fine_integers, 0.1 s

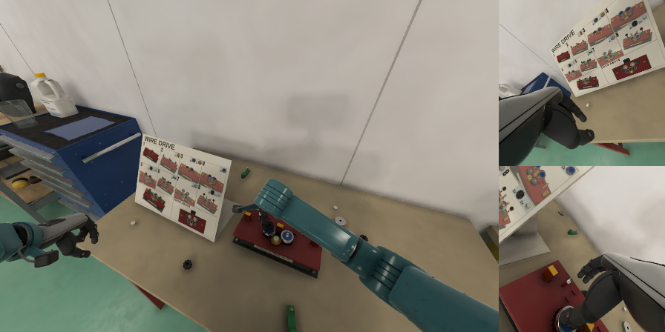R 494 -104 110, -1 0 -100, 97 -26 -1, 65, tips 17 4 125, 24 84 125, 7 84 126. L 407 371 163, 1 0 -100, -100 0 -1, 9, tips 15 -30 124, 15 -64 125, 6 -43 74. Base. Camera 130 -9 601, 79 -9 -61, -11 -99 0
49424,-10436,10966,-24907,-19120,130,6497,1706,420,12466,2421,8429,12534,674,8404,12567,40693,37147,16293,-22232,22153,-69,880,1491,-3004,12427,1541,-6430,12506,647,-4337,7407,0,0,0

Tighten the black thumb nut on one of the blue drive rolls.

50426,-11452,10966,-24932,-19137,103,5473,1606,1519,12466,2418,8452,12534,670,8425,12570,40710,37118,16290,-22231,22156,-63,863,1507,-3034,12441,1532,-6402,12499,642,-4354,7416,4,-10,-2
